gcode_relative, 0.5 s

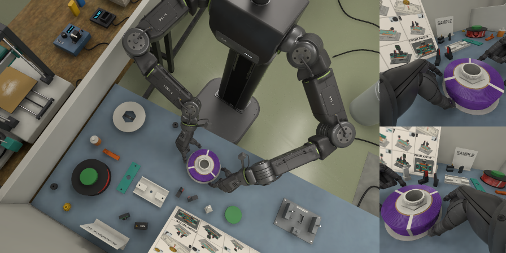R 518 93 34, 8 52 -85, 99 -12 2, 51, tips 12 -5 105, 12 82 106, 5 37 61, -8 35 53, -18 33 48. L 531 224 30, -3 -57 -82, -100 7 -1, 45, tips 10 0 105, 11 -77 105, 5 -37 57, -8 -35 51, -18 -34 46. Base. Camera 691 207 1027, -25 -18 -95, -61 79 1

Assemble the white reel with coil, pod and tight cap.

T1 G91 G1 X-1.2 Y-29.5 Z43.4 A-0.7 B0.0 C-1.6 S52.5
T1 M100 (ring) 0.1 -0.8 2.7
T1 M100 (little) -0.3 0.0 1.1
T2 G91 G1 X3.5 Y-17.9 Z45.5 A0.9 B-0.4 C-1.5 S53.9
T2 M100 (thumb) 2.7 4.6 0.1
T2 M100 (index) 1.0 -6.5 0.0
T2 M100 (middle) 0.0 0.4 4.9
T2 M100 (ring) 0.1 0.1 3.3
T2 M100 (little) -0.5 0.0 1.9
